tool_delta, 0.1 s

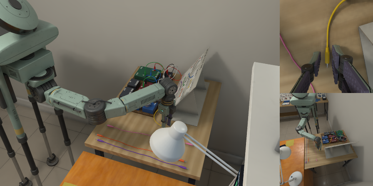R 136 1019 1042, 0 100 0, 63 0 78, 21. Base. Camera 1059, 0 61 79, 100 0 0

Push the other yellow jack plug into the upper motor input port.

R502502512500500499500
